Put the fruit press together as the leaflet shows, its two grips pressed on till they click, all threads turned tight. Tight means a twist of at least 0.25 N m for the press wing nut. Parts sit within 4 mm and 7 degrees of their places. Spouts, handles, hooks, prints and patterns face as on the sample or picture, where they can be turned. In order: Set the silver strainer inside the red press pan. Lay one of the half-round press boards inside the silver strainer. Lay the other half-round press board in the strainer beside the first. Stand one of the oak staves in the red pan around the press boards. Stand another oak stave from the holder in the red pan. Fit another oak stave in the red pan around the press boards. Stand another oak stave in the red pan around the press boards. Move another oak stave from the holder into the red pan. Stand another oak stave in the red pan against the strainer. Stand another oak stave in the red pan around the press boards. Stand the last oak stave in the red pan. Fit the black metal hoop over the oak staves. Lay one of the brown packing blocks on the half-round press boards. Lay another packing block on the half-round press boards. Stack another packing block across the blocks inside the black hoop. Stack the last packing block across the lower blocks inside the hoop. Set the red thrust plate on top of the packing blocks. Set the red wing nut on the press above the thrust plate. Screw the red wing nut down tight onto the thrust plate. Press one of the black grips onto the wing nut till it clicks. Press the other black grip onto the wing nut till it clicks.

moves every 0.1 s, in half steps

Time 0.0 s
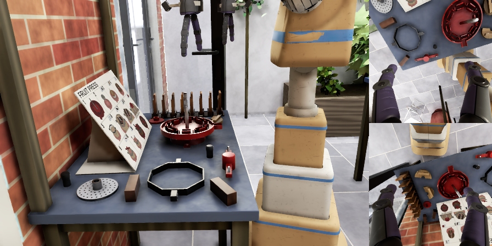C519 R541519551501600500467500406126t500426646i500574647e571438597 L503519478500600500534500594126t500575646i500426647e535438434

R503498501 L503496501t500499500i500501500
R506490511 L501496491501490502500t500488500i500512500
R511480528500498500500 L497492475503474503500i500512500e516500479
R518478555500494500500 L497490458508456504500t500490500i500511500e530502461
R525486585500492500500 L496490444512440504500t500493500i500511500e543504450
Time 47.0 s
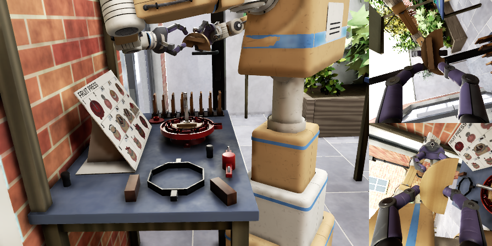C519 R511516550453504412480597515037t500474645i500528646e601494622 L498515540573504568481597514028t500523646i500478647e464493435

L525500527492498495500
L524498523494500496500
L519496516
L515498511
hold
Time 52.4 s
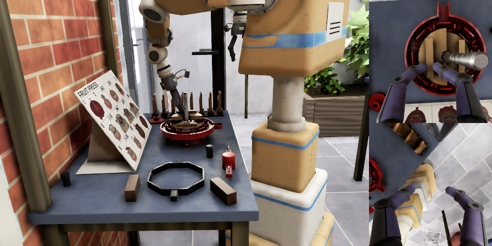C519 R558541590500600500578500563058t500462646i500537647e601448614 L492583535534594499495500400008t500512646i500487646e480485488

hold
hold
R500496496
L500496496
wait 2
L500498496
hold
L500500496
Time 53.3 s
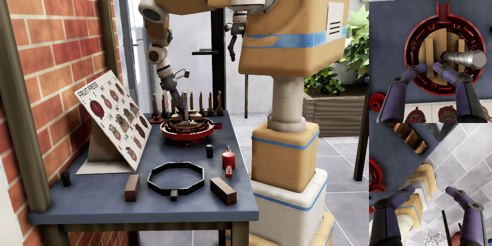C519 R558541590500600500578501563058t500462646i500537647e601448614 L491583534534594499495501400008t500512646i500487646e480485488

L500502496498500501500
L500506496
L503508497
L501508497500498500500
L500506496
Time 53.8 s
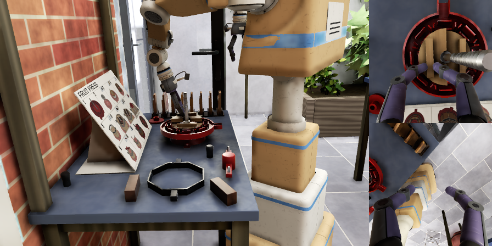C519 R558541590500600500578501563058t500462646i500537647e601448614 L491585534534594498495499400008t500512646i500487646e480487489

L500508496
L502508495
L501508497
L501506497
L501508497
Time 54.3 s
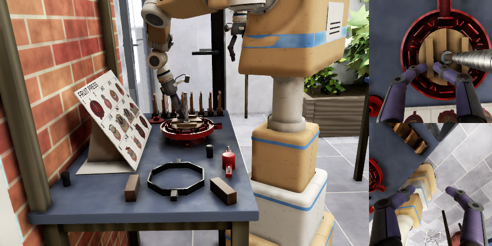C519 R558541590500600500578501563058t500462646i500537647e601448614 L491588534534594498495499400008t500512646i500487646e481489489

L500508496
L500508496
L503506497
L503506497
hold
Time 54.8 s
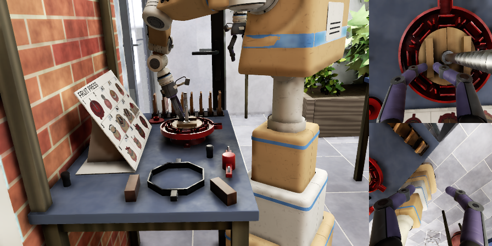C519 R558541590500600500578501563058t500462646i500537647e601448614 L491590534534594498496499400008t500512646i500487646e482491490

Lt500483491i500525487
R500498496 Lt500480490i500529484
Lt500477488i500533481
Lt500475486i500536477
Lt500485493i500522489
L501498497t500499500i500502500
Lt500502500i500498500
L501496497t500504500i500496500
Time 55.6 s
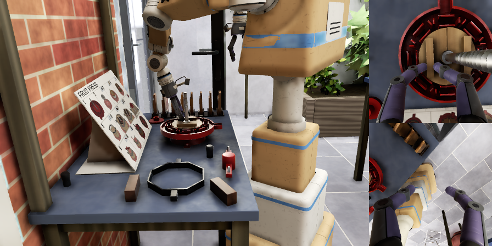C519 R558541590500600500578501563058t500462646i500537647e601448614 L491590534534594498496499400012t500514646i500486646e482491490

L500486496500502500500t500505500i500495500
L500462496502504499500t500506500i500495500
L496430489505510502500t500504500i500497500
L487402477508520505500t500501500
L475386462510532509500
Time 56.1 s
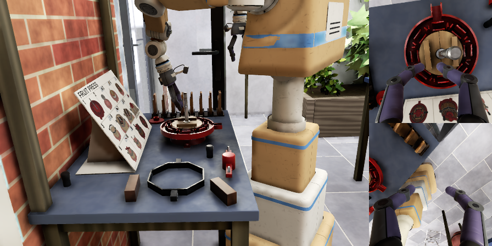C519 R558541590500600500578501563058t500462646i500537647e601448614 L489575532531595499485503401022t500520646i500481646e478481486

L468384448512542510500
L467392434513550512500
L470398419514556514500
L476404407512558515500
L484412399509554514500
